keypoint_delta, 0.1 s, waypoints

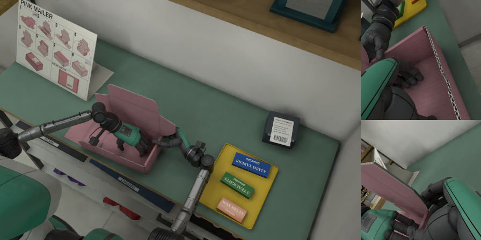R -79 1132 654, -100 5 8, 8 8 99, 39, tips 17 20 124, 21 75 125, 4 75 125, -13 75 122, -28 76 109. L -176 1191 620, 0 100 -4, -96 1 27, 65, tips 15 -6 124, 21 -86 125, 4 -86 125, -13 -86 122, -28 -89 109. Base. Camera 1208, 1 84 54, 100 -1 0

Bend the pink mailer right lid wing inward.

R500513499500501507500500498t475502496i500500500m500500500r500500500l500499500 L501509502503500496495500499t500499500i500500500m500499500r500499500l500499500 B500500500
